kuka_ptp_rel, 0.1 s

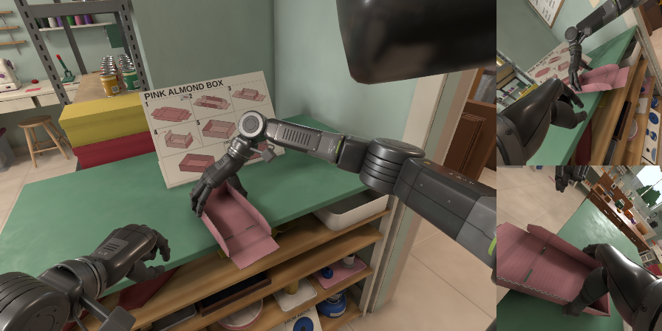R joints 89 24 -72 58 109 -73 -56, 621 -81 877, 1 8 -100, 10 99 8, 96, tips 14 -18 119, 22 109 122, 4 110 122, -13 111 119, -28 105 102. L joints 52 50 -35 124 69 -56 5, 483 104 931, 27 -34 -90, -56 70 -43, 0, tips 15 -36 124, 16 -58 125, 6 -44 75, -10 -40 66, -21 -40 59. Torso joints 198. Camera 117 113 1319, 74 -42 -52, -53 -85 -7

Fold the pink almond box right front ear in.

R: PTP_REL {A1 0.10, A2 1.03, A3 -0.33, A4 2.24, A5 -1.53, A6 2.22, A7 4.47}
R: GRIP(95.7)
R: SET_thumb({thumb_x -0.1, thumb_y 1.7, thumb_z -0.1})
R: SET_index({index_x -0.1, index_y -3.7, index_z 1.3})
R: SET_middle({middle_x 0.0, middle_y -5.2, middle_z 1.9})
R: SET_ring({ring_x -0.4, ring_y -1.4, ring_z 0.9})
R: SET_little({little_x 0.1, little_y -2.1, little_z 1.6})
